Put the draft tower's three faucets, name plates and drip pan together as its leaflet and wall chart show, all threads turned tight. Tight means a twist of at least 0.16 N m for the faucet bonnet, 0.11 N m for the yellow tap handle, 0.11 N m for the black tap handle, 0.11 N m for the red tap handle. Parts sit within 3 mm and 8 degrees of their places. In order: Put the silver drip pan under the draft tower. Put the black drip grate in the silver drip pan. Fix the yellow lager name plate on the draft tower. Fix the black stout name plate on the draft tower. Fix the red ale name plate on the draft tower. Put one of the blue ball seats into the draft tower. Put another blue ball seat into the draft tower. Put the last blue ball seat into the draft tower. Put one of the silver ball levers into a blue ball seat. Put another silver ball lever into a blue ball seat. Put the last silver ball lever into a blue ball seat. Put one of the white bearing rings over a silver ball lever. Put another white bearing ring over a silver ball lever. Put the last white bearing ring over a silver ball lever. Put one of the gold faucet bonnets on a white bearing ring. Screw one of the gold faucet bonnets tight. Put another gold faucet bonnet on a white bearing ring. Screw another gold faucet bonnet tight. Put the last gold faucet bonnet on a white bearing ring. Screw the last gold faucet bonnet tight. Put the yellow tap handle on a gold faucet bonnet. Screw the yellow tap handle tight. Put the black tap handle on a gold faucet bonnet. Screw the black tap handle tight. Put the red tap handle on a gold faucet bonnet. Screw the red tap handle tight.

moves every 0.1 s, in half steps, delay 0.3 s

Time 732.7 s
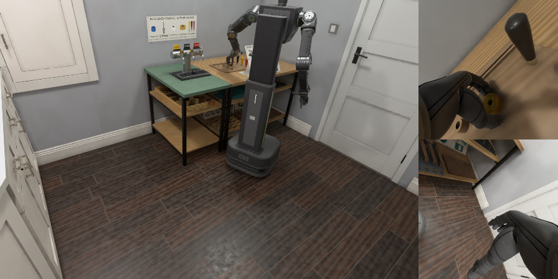C533 R716715724511598484544510589081t513490603i518589604m503590605r489590602l476588586e675611672 L572684905500600500552500414046t513490604i520432605m505431605r491467555l482467551e564590832

Lt500496500i500505500m500505500
Lt500501500i500505500m500505500
Lt500499500i500501500m501500500
Lt500492499i500503499m500502499r500499499l500500499
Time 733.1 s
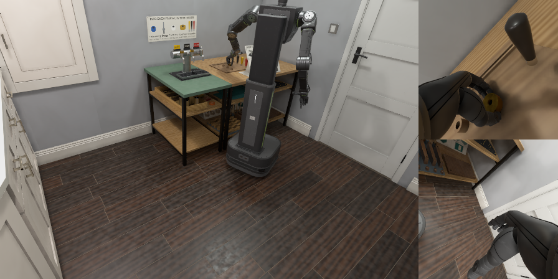C533 R716715724511598484544510589081t513490603i518589604m503590605r489590602l476588586e675611672 L572684905500600500552500414033t513484604i520438605m505438605r491467555l482467551e564590832

Lt501485497i499505498m500504498r500500498l501500498
Lt501482496i499507498m499507498r500500497
Lt501484497l501500498
Li499509499m500508498r500500498l501500498
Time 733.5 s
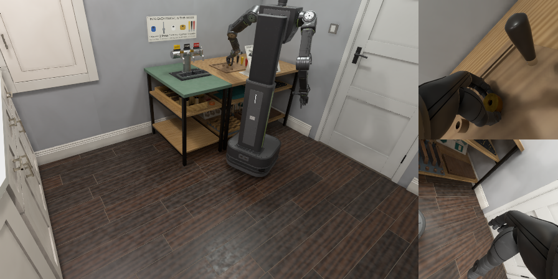C533 R716715724511598484544510589081t513490603i518589604m503590605r489590602l476588586e675611672 L572684905500600500552500414031t513484604i520440605m505440605r491466555l482467550e564590832

Lr500500498l501500498
Lt501484496i499509498r500500498l500500498
Lr500500498l500500498
hold
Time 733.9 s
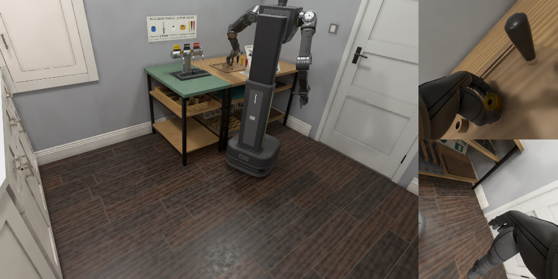C533 R716715724511598483544510589081t513490603i518589604m503590605r489590602l476588586e675611672 L572684905500600500552500414030t513482604i520440605m505440605r492467552l483467547e564590832

L500494498r500499498l500499498
L500486498
L500476498
L500466498
L500460498t502484496r500499499l500499499
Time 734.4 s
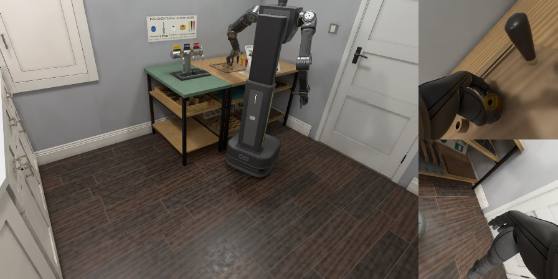C533 R716715724511598483544510589081t513490603i518589604m503590605r489590602l476588586e675611672 L572684905500600500552500414029t512482604i520440605m505440605r492466550l482467545e563590832

L500456498
L500464498
hold
L502488498r500499499
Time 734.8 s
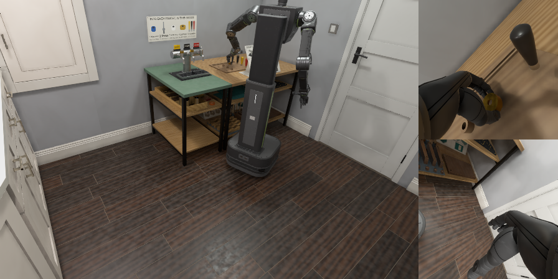C533 R716715724511598483544510589081t513490603i518589604m503590605r489590602l476588586e675611672 L572679905500600500552500414029t512482604i520440605m505440605r492466548l482466544e560587832

hold
hold
L500498498
L501496496500502500500
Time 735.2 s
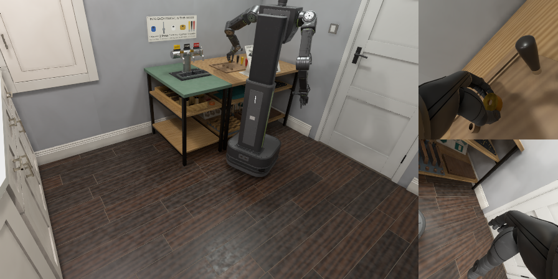C533 R716715724511598484544510589081t513490603i518589604m503590605r489590602l476588586e675611672 L572675905500600500552500414029t513482604i520440605m505440605r492465548l482465543e557584832

L511484496500510500500
L522466495500518500500
L536446494500528500500
L547432492500536500500
L553422491500542500500
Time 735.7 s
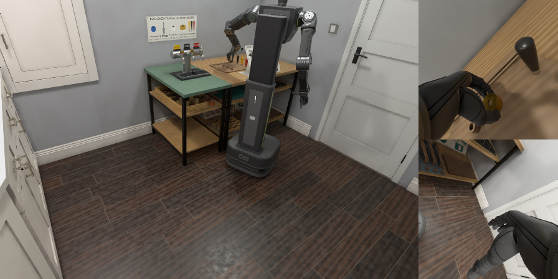C533 R716715724511598483544510589081t513490603i518589604m503590605r489590602l476588586e675611672 L572674905500600500550500414029t513482604i520440605m505440605r492464547l482465543e557584832

L555416492500546500500
L557414492500546498500
L559412493500548498500
L559414491500548498500
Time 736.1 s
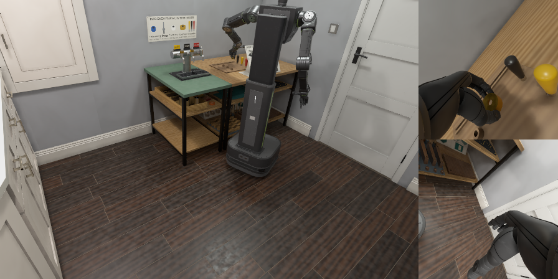C533 R716715724511598483544510589081t513490603i518589604m503590605r489590602l476588586e675611672 L580662904499600500530500405029t513482604i520440605m505440605r492464547l482465543e550575831

L559412491500548500500
L558414490500546500500
L559412493498546500500
L559414493498548498500
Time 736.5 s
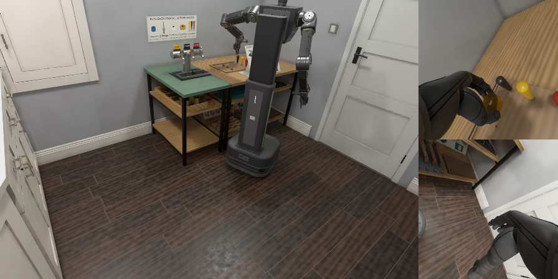C533 R716715724511598483544510589081t513490603i518589604m503590605r489590602l476588586e675611672 L589650903500600500506500400029t513482604i520440605m505440605r492464547l482465543e547569831

L559414493498548498500
L559414491500548498500
L559412491500546500500
L557414492500546500500
